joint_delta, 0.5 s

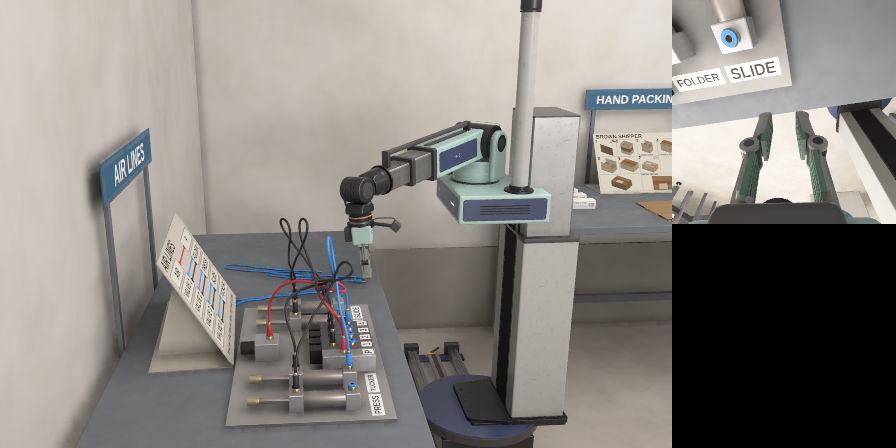R joints -46 85 77 77 5 -89 53, 452 441 932, -11 2 -99, -13 -99 0, 25. Torso joints 718. Base. Camera 632 2211 1591, -5 -96 -28, -100 6 -1

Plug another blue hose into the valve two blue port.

R684454507507639360386500 B500500500
